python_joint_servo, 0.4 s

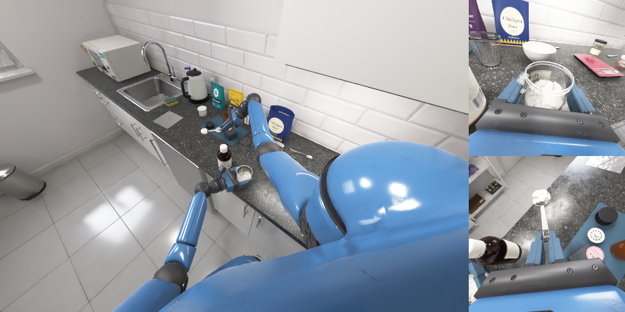R joints 22 53 50 46 -99 99, 722 -307 153, 26 65 -71, 93 -37 0, 13. L joints -38 18 73 75 -51 100, 455 -293 60, 3 -98 -19, -100 -3 -1, 77. Torso joints 712. Base. Head -29 50. Camera 98 -38 724, 56 -31 -77, -48 -88 0
right.servo_j([0.386, 0.926, 0.867, 0.795, -1.731, 1.722])
right.gripper.move(0.013)
left.servo_j([-0.665, 0.322, 1.269, 1.305, -0.898, 1.746])
left.gripper.move(0.077)
torso.move(0.712)
base.move(0.000, 0.000, 0.000)
head.move(-0.500, 0.872)

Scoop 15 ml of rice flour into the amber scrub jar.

right.servo_j([0.387, 0.926, 0.868, 0.796, -1.732, 1.722])
right.gripper.move(0.000)
left.servo_j([-0.676, 0.331, 1.202, 1.349, -0.861, 1.681])
left.gripper.move(0.094)
